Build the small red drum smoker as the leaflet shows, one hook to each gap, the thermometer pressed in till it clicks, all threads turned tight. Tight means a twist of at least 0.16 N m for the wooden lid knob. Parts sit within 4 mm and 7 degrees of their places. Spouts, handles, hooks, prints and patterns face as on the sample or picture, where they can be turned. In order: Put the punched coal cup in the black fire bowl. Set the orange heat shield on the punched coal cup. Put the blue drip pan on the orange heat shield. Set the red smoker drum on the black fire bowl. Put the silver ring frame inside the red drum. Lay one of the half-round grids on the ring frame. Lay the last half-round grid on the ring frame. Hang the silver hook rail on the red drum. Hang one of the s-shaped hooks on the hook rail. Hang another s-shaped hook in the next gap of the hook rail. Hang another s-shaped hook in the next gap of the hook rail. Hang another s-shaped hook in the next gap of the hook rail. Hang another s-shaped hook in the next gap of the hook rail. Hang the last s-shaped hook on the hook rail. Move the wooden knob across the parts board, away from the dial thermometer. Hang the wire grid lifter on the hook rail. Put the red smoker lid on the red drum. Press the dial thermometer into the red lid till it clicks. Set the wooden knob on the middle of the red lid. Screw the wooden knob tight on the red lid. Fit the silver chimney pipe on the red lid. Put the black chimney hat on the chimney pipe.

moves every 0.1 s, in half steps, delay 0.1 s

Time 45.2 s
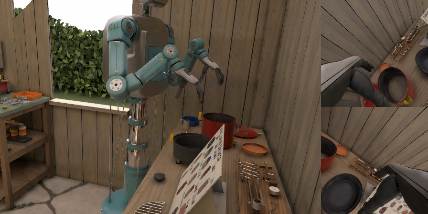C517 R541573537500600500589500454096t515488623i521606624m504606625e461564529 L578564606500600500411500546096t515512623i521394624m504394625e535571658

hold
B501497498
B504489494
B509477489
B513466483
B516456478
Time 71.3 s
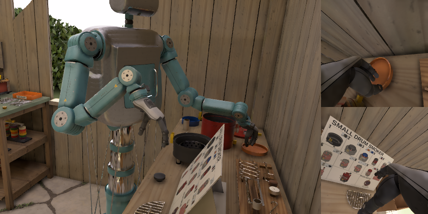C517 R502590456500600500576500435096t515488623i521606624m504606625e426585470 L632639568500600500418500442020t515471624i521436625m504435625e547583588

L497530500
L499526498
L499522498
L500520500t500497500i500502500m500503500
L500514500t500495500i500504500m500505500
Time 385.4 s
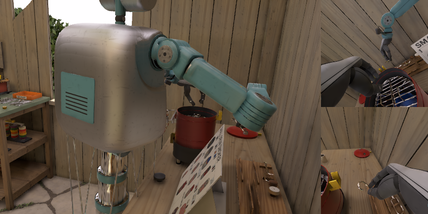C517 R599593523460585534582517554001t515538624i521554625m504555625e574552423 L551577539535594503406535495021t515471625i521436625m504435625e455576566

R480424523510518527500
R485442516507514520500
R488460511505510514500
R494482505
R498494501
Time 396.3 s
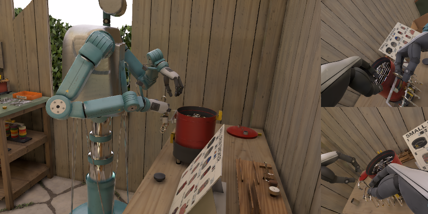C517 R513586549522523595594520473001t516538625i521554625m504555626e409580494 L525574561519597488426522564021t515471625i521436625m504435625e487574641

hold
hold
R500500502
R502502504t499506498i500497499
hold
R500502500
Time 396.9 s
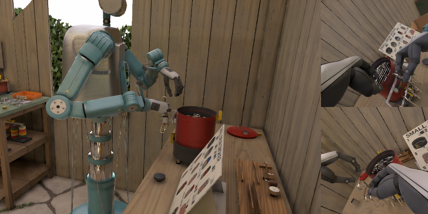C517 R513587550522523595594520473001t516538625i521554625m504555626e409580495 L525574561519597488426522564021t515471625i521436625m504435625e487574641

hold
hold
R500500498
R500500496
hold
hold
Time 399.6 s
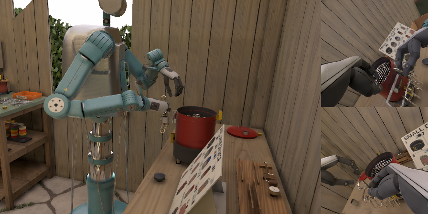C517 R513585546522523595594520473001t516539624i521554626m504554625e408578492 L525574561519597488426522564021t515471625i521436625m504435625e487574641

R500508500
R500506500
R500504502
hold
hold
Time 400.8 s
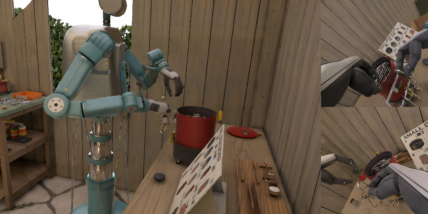C517 R513586546522523595594520473001t516539624i521554626m504555625e408578491 L525574561519597488426522564021t515471625i521436625m504435625e487574641

hold
R500500502
R500500502
R502500502
hold
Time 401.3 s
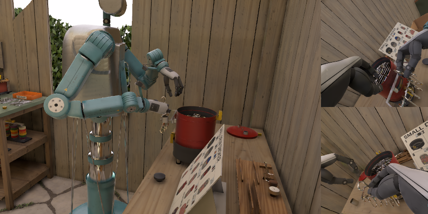C517 R513586547522523595594520473001t516539624i521554626m504555625e408578492 L525574561519597488426522564021t515471625i521436625m504435625e487574641

R500500502
hold
hold
Rm500499501
hold
hold
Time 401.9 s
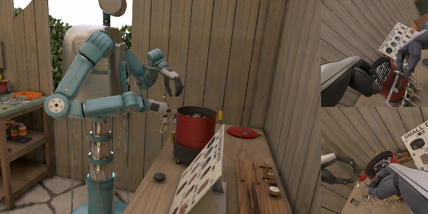C517 R513586547522523595594520473001t516539624i521554626m504555625e408579492 L525574561519597488426522564021t515471625i521436625m504435625e487574641

hold
R500500502m500498499
hold
hold
hold
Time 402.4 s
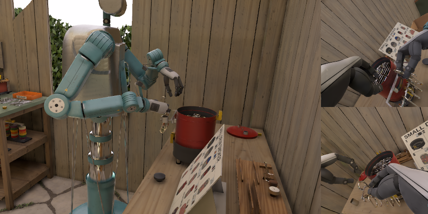C517 R513586547522523595594520473001t516539624i521554626m504555626e408579492 L525574561519597488426522564021t515471625i521436625m504435625e487574641

hold
R500498500
R500496498
R500494498
R500490496
R496482490
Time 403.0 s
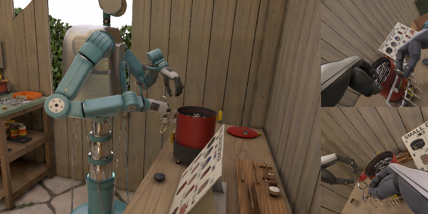C517 R513586547522523595594520473001t516539624i521554626m504555626e408579492 L525574561519597488426522564021t515471625i521436625m504435625e487574641

R491478480
R482480461502502500500
R476486445
R471492431502504502500e459450470
R469496423504508504500
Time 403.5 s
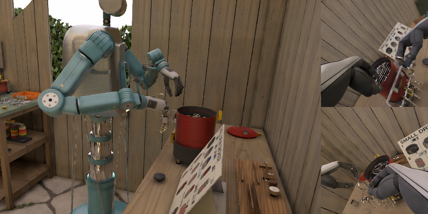C517 R509581539523522595594520472001t516539624i521554626m504555626e404572486 L525574561519597488426522564021t515471625i521436625m504435625e487574641

R469504421504510506500
R471514423504510506500
R477536431504510506500
R484556443504510506500
R493572462504510506500
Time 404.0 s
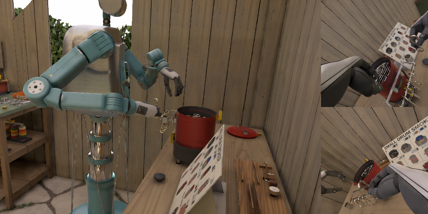C517 R502584519530521593590526465001t516539624i521554626m504555626e393564487 L525574561519597488426522564021t515471625i521436625m504435625e487574641

R503582476504510506500
R507586484504510506500
R508588490504508506500
R508586492502508506500
R508582494502508506500
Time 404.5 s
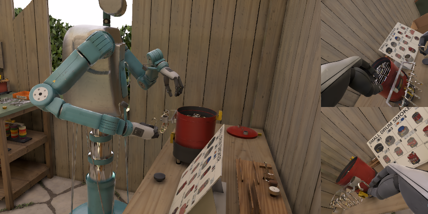C517 R502605512537519591585532459001t516539624i521554626m504555626e396572495 L525574561519597488426522564021t515471625i521436625m504435625e487574641

R506566494502508504500
R506546496500506504500t500505499m500497499
R502524498
hold
R500500500
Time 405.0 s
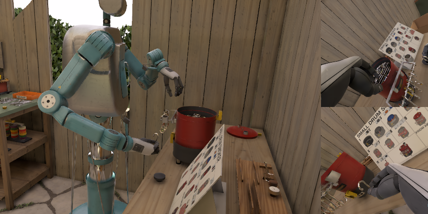C517 R504620511541519589582535455001t515538625i521554626m504554626e400578500 L525574561519597488426522564021t515471625i521436625m504435625e487574641

hold
hold
R501496514506496502500 L498502490e506492496
R503490532512494502500 L497504480e510488492
R508484550518492505500 L495504474e512486488
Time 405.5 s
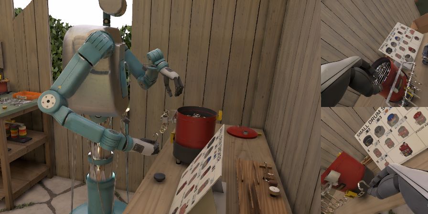C517 R504620512540519590582536456001t515538625i521554626m504554626e400578499 L525574560519597488426522564021t515471625i521436625m504435625e488573641

R510482562520490505500 L495504474e512486488
R511482566520490505500 L495504474e512486488
R516484561518492503500 L497504476e510486488
R516488547514494501500 L497504476e510486488
R517492531510498498500 L497504478e508488490
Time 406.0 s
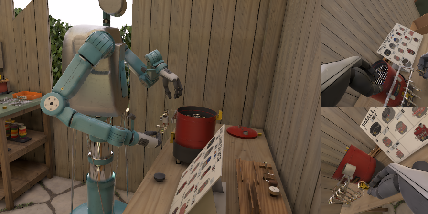C517 R506615526533506594583545468001t515538625i521554626m504554626e403579500 L524575554519597489426522564021t515471625i521436625m504435625e491570638

R523496519508500494500 Le506492494
R532494511508500492500 L498502496
R530488507508502492500
R524480505508506492500
R512480502510510494500
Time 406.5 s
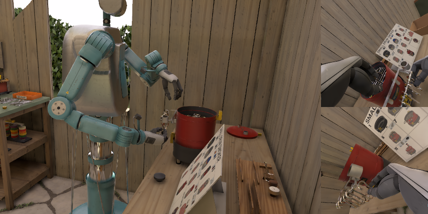C517 R513612533532495595586544474001t515538625i521554626m504554626e408584503 L523576550519597488426522564021t515471625i521436625m504435625e492568637

R504478502512516498500
R500480502512518498500e477494517
R498478502510518496500e478490509
R496482500504512492500e482492507
R494482500496506490500e488496510
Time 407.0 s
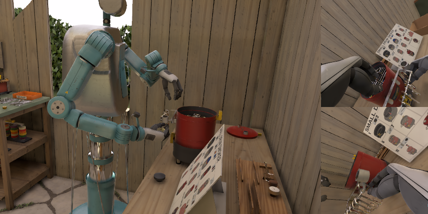C517 R515606533543485589583544467001t515538625i521554626m504554626e405583507 L523576551519597488426522564021t515471625i521436625m504435625e492568637

R492484500492502488500e490498510
R490488502490498490500e492498508
R488496502488490494500
R488502502488482498500
R490508502486478501500
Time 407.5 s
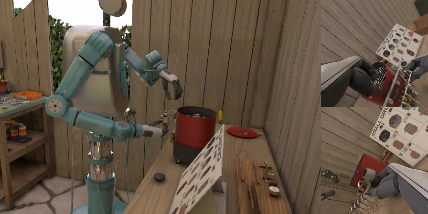C517 R513603533542487590587534464001t515538625i521554626m504554626e403582508 L523576551519597488426522564021t515471625i521436625m504435625e492568637

R494512500486480503500 L500500500
R498512500486482503500
R502512500486484501500
R502510498488490500500
R502508498
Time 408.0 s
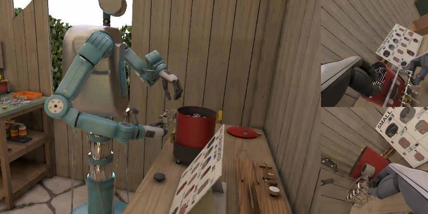C517 R511606534527498596591533475001t515538625i521554626m504554626e407581498 L523576551519597488426522564021t515471625i521436625m504435625e492568637

R500506498496498500500
hold
R500500500500500500500
hold
hold
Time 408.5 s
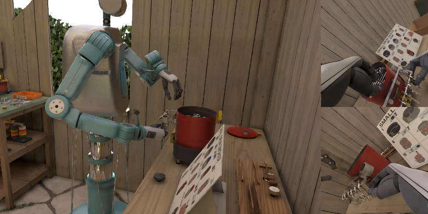C517 R511608533524502597592531477001t515538625i521554626m504554626e408581497 L523576551519597488426522564021t515471625i521436625m504435625e492568637

hold
R502502498498496500500
R502502496496492500500
R502502498
R502504500
hold
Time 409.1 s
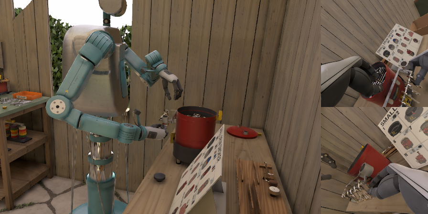C517 R511608533521504598593531479001t515538625i521554626m504554626e409581495 L523576551519597488426522564021t515471625i521436625m504435625e492568637

hold
hold
Rt500503499i500498499m500499499
Rt500501500i500501500m500500501
Rt500499500m500501500
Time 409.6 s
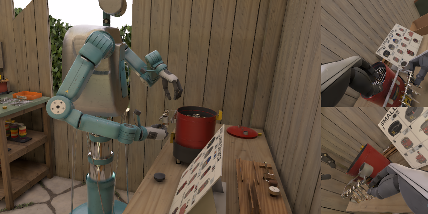C517 R511608533520504598593531479001t515538625i521554626m504554626e409581495 L523576551519597488426522564021t515471625i521436625m504435625e492568637

Rt500498500i500502500m500502500
Rt500497500i500502500m500503499
Rt500497500i500503500m500503500
Rt500496500i500505500m500505500
hold
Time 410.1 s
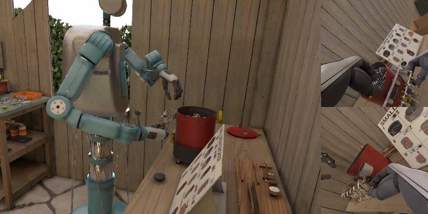C517 R511609533520504598593531479006t515536625i521556626m504557626e409581495 L523576551519597488426522564021t515471625i521436625m504435625e492568637

hold
Rt500500499
hold
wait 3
R496500488
R491500476
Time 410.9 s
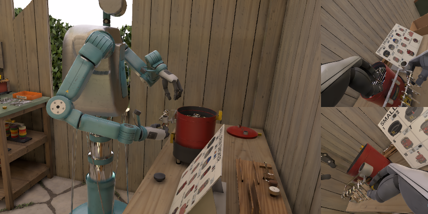C517 R511608533520504598593531479013t515533624i521561626m504561626e409581495 L523576551519597488426522564021t515471625i521436625m504435625e492568637

R485500463
R482500457t500497501i500503500m500503500
R468500453498498500500t500491501i500508500m500508500
R456502448496496502500t500486500i500513499m500513499
R460496444494494504500t500486500i500513500m500513500
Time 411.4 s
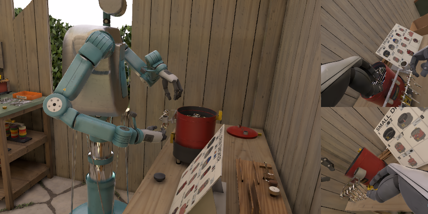C517 R507609524520505598593531479018t515530625i521563626m504564626e407578493 L523576551519597488426522564021t515471625i521436625m504435625e492568637

R474486445488488504500m500509500
R508470454482484505500
R543454466476482507500
R575444481474480507500e578456405
R590438494474478505500
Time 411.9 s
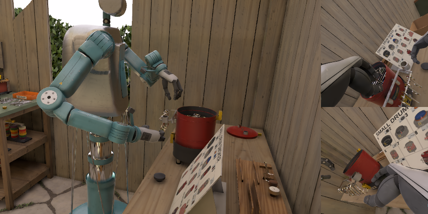C517 R504603511509518598593532485044t515517625i521576626m504577626e408570480 L523576551519597488426522564021t515471625i521436625m504435625e492568637

R596438500474480505500
R596438504474482507500
R590442506474482507500
R582446503476482505500
R576448501476484505500
